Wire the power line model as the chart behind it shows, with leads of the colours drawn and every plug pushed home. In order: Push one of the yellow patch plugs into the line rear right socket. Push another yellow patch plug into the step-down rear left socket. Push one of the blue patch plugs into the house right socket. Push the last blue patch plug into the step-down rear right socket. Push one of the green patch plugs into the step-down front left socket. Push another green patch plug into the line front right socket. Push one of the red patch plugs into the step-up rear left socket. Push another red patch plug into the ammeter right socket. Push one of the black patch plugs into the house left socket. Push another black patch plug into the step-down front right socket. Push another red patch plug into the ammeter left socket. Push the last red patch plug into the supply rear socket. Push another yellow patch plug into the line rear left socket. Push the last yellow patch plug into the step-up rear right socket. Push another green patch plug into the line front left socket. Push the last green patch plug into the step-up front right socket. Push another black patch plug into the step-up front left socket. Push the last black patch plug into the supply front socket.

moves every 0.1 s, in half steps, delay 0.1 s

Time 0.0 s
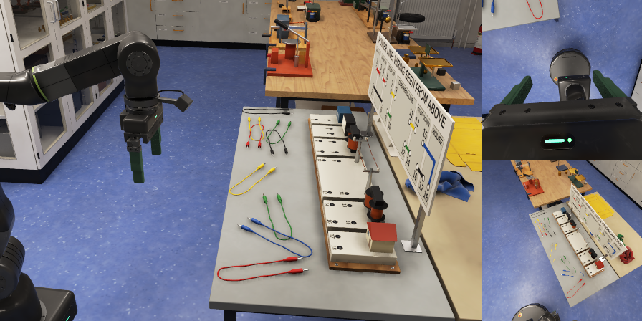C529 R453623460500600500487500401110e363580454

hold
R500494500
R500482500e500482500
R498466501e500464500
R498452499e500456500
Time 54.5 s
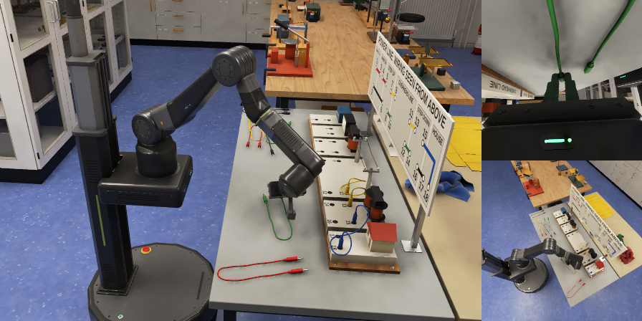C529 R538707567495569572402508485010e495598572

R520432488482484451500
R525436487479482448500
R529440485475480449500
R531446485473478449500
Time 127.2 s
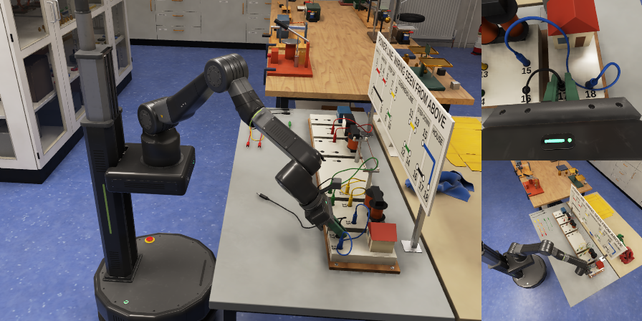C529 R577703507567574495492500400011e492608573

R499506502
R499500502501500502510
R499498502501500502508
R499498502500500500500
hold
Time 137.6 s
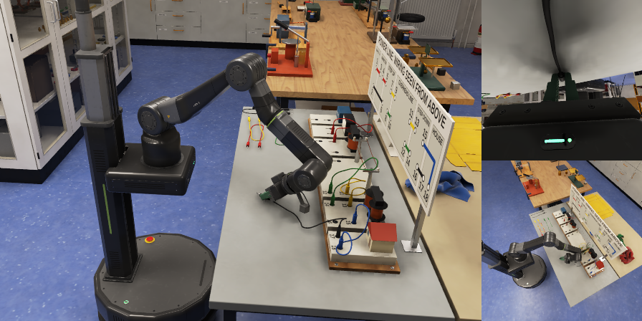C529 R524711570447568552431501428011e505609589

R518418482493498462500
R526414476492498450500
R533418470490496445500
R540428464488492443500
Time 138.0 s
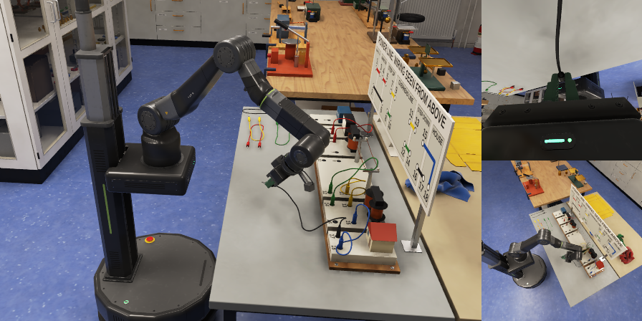C529 R528697566465580548434515427011e495596592

R544438458486492444500
R549452455484490444500
R553462452482488445500
R556474449478488446500
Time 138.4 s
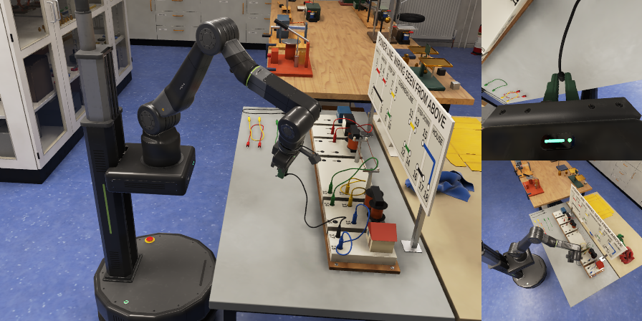C529 R538684557498592538448532421011e483585595

R559482446477486448500
R561488445473486449500
R563490445469486451500
R565492442466486454500
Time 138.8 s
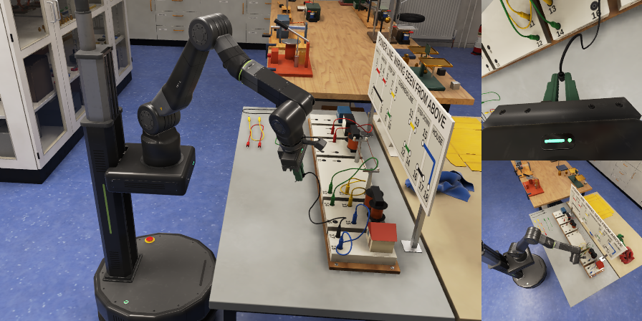C529 R551680545531592524470533411011e479583594

R568494439463486457500
R576506437461488459500
R574520439460490463500
R556542455470494475500
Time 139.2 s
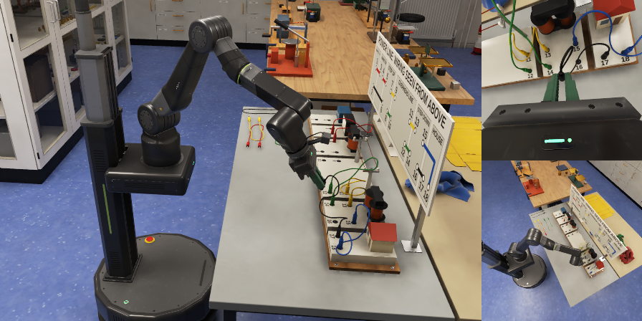C529 R566679532557582506488515402011e480585592

R532558474480496487500
R514558490490498495500
R502546499
R499524502
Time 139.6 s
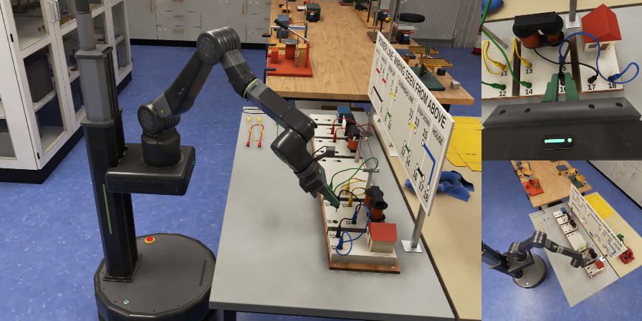C529 R574691524567574495493500400011e486593586

hold
R499500502
hold
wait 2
R499506502
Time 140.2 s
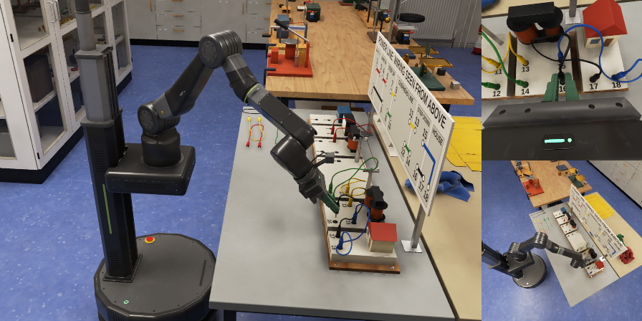C529 R574693525566575495493500400011e487593586

R501514502
R501516502
R499510502
R497508503
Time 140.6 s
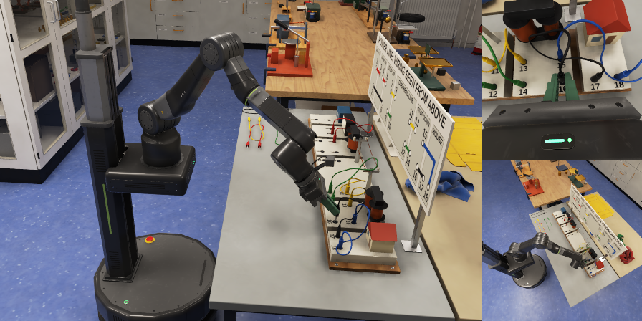C529 R575696525566575495492500400011e488594585

R497508503
R499508502
R499508502
R499510502
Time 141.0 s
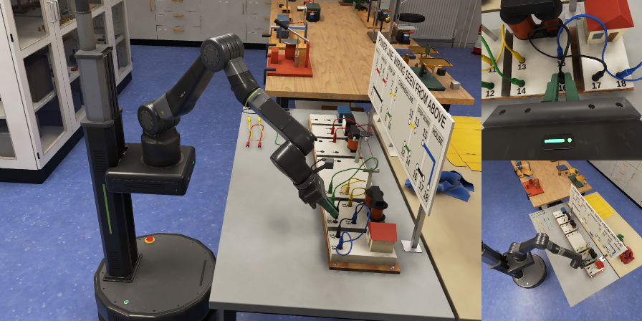C529 R574698525566575495492500400011e488595584

R499514502
R501518502
R501518502
R499522502
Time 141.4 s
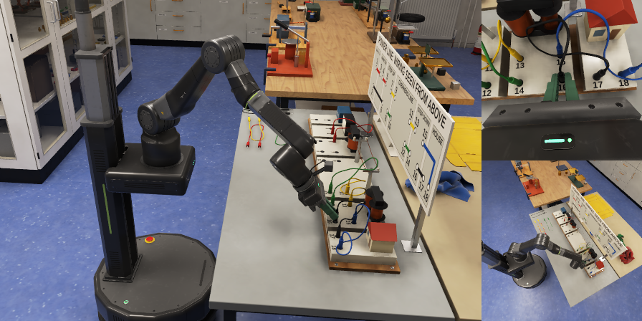C529 R574700525567574495492500400011e489596583

R501526502
R501524502
hold
hold
R499508502
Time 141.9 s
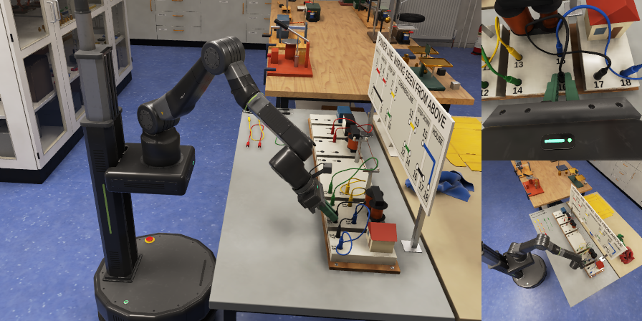C529 R574701525568573495493500400011e489597583

R499500502499500504519
R499498502
hold
R499498502501500502500
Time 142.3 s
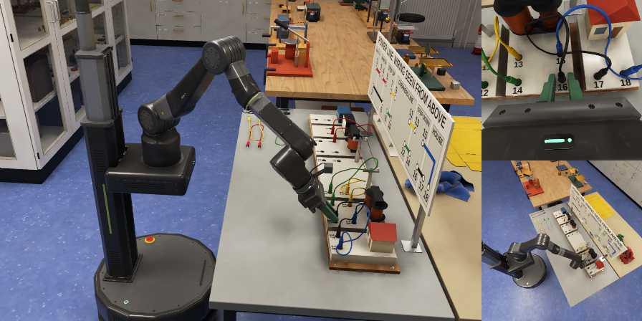C529 R574702525566575495493500400029e489597583

R497494503
R488476503500502500500
R479454506499502498500
R467432522
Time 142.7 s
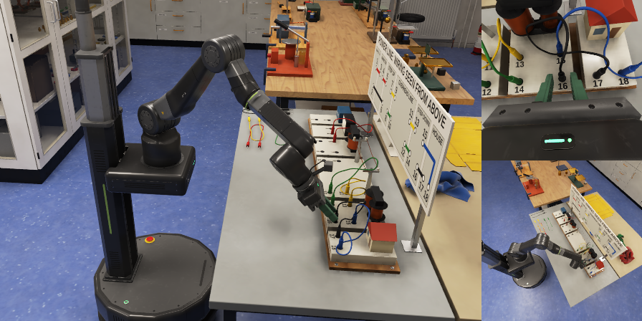C529 R572697525566575494492500400030e487594585

R458422543
R455424575499496502500
R457436604500490508500
R459446620501484512500
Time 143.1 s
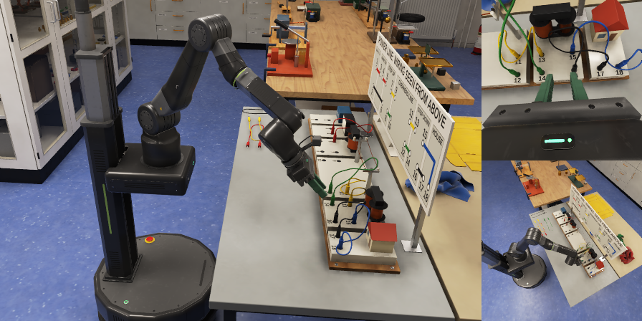C529 R565683536566575495494499400030e479583593

R458452624501480516500
R457460627499476519500
R456466629498474521500
R454476632496470522500
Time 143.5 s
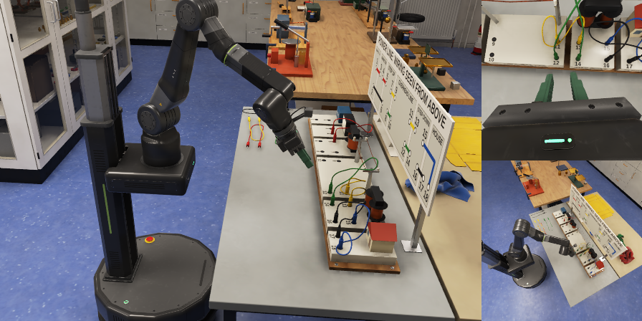C529 R556674562556582504508499400030e468572610

R454482632494468524500
R454492632493468527500
R455498634490466530500
R457504633488462530500
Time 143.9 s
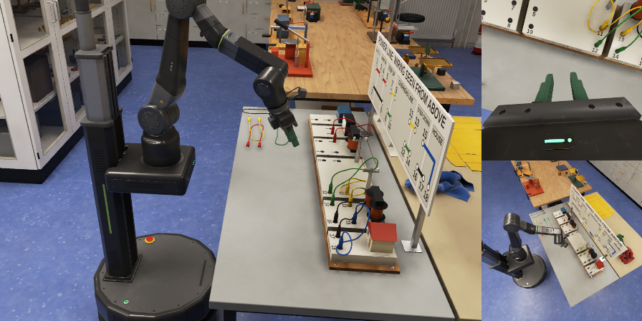C529 R547671590539592510531498405030e458566623

R456506631484458530500
R458508629480456531500
R459508626477456529500
R460512622473454529500
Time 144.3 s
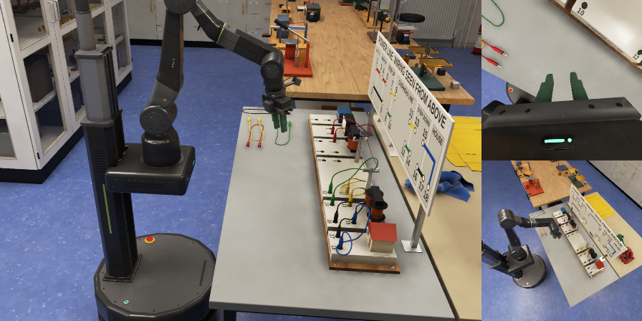C529 R538672618515599505559496419030e454564633

R463516617470454527500
R466524607468456528500
R470534598466458526500
R475544588462460526500
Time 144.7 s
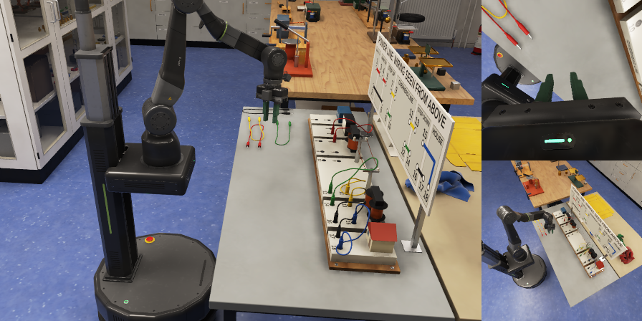C529 R530676641496599484583494444030e456565643

R477552579459462524500
R480560568456464521500
R482564559455466519500
R485564550457470516500
